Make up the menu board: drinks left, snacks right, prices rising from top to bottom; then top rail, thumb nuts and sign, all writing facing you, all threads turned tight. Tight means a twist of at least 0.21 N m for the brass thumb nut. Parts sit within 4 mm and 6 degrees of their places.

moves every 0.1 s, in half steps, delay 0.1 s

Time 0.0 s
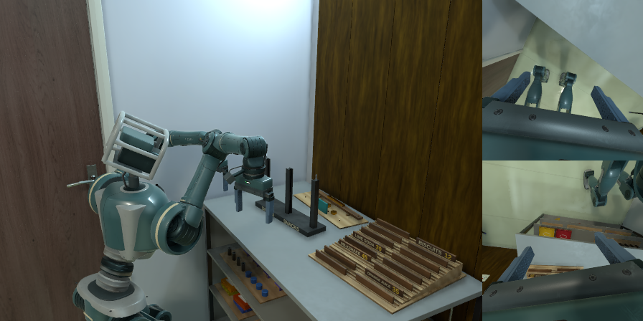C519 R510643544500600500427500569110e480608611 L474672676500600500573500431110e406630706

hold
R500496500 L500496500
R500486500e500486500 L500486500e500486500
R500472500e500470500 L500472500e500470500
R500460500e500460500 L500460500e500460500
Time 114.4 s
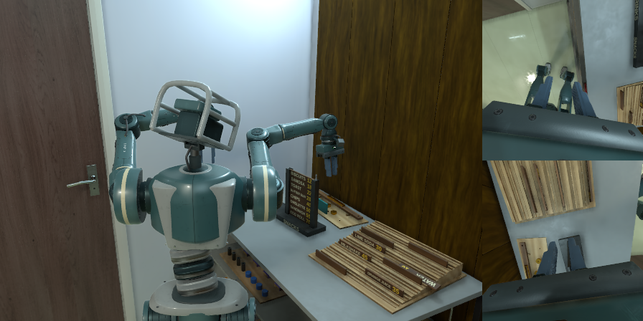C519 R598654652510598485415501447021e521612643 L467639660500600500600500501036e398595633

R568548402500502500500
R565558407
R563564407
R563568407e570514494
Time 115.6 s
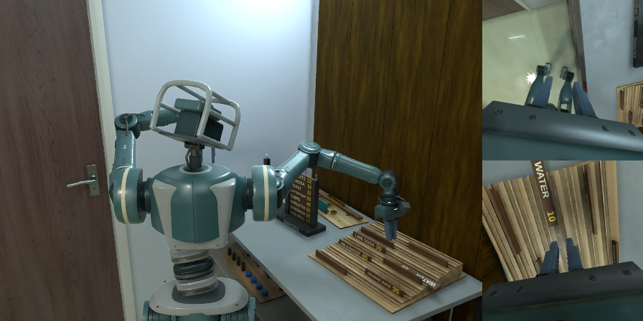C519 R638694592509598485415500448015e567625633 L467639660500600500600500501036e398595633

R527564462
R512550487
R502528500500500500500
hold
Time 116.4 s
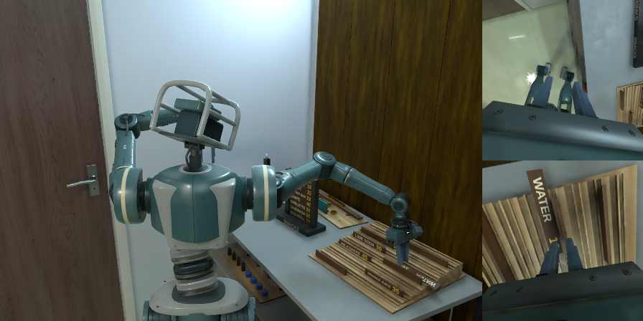C519 R645710583509598485415500448015e577632626 L467639660500600500600500501036e398595633

R500538500
R500532500500500500485
R500518500
R500506500
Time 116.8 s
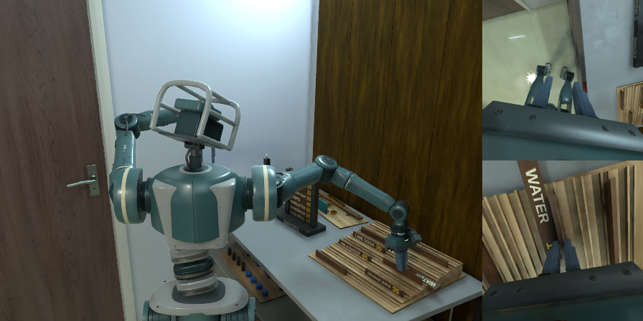C519 R645717583509598485415500448008e578635625 L467639660500600500600500501036e398595633

hold
R500498500
R500480500
R500454500
R498428502500498500500
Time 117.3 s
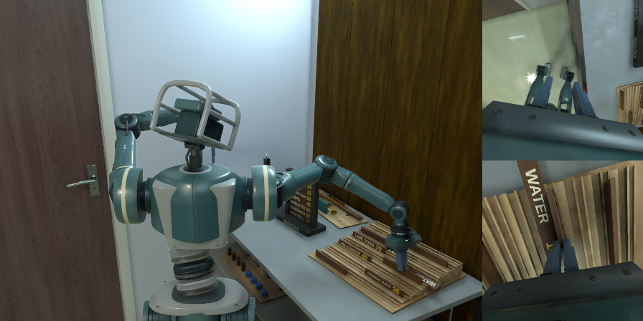C519 R645714583509598485415500448007e577633625 L467639660500600500600500501036e398595633

R492412512500492500500
R474412540500468500500
R455420570498442500500
R446424587498430500500
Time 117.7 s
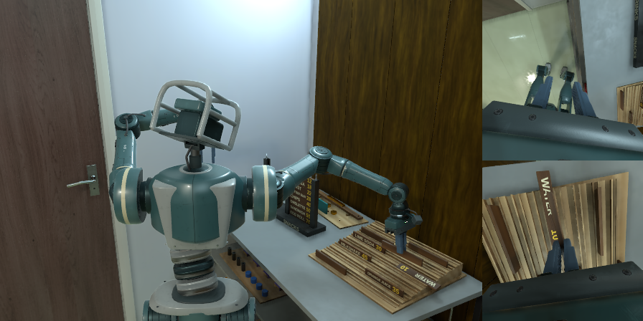C519 R641696589512598487425500434007e567622632 L467639660500600500600500501036e398595633

R441428592500426502500
R441430592500424502500
R441430590500426500500
R439430592500426500500e413442506
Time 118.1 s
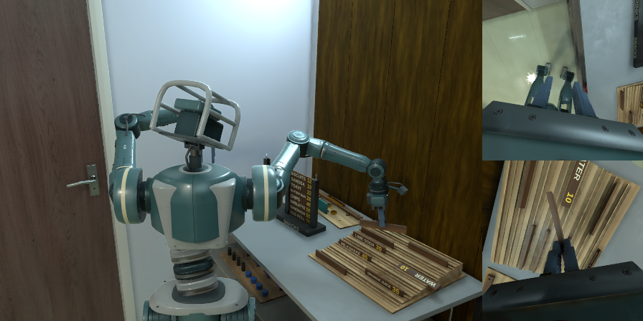C519 R630681606516598494465500406007e552613638 L467639660500600500600500502036e398595633

R441432590500426500500e420444496
R441432590500426502500
R441430590498426502500
R439430592500426500500
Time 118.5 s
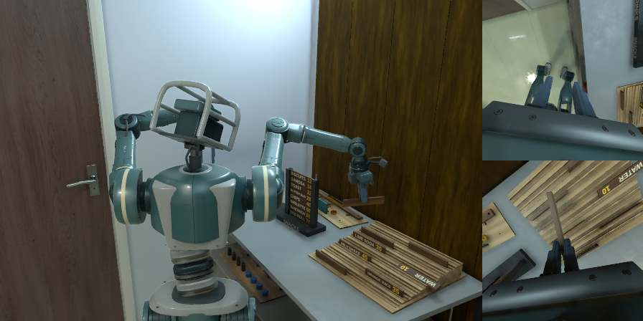C519 R616666627517598504522500402007e533601638 L467639660500600500600500501036e398595633

R437434593500426500500
R432446594500424502500
R426460595500424502500
R419480594500426500500
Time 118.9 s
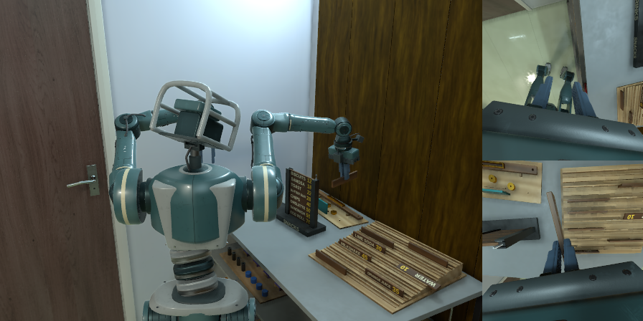C519 R602651648513598512573499431007e520593634 L467639660500600500600500501036e398595633

R414494595500426500500
R410502596500424502500
R410504596502424502500e476498495
R410506596502426502500e483500497
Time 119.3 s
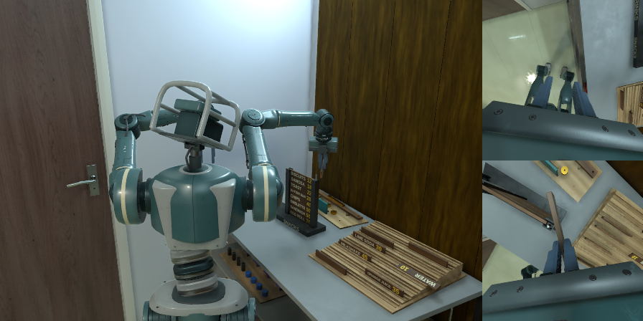C519 R583648669504599516598499482007e511592633 L467639660500600500600500501036e398595633

R413504592500428500500
R416506587500432500500
R423506581500440502500
R445510562502462502500
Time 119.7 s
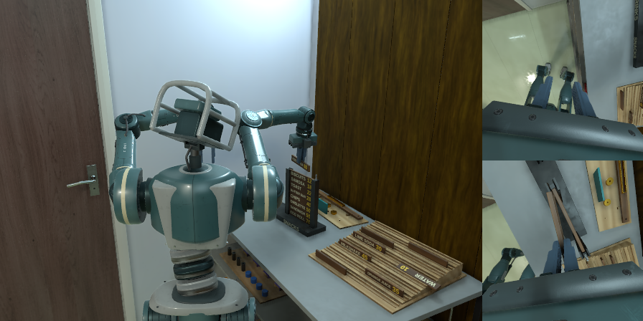C519 R564649690495599516593499538007e508594633 L467639660500600500600500501036e398595633

R468512543502484502500
R486508521500496500500
hold
R500500500
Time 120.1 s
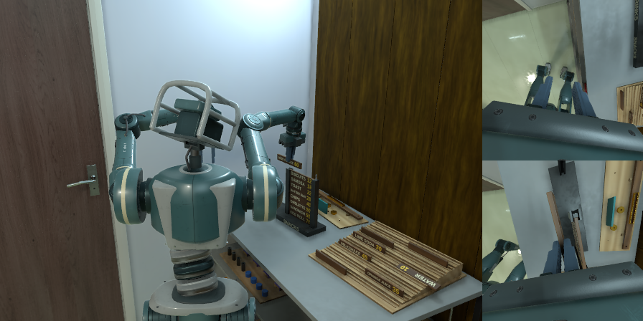C519 R555651700492599515584499554007e510598636 L467639660500600500600500501036e398595633

hold
hold
hold
R502500500
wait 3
B503501500
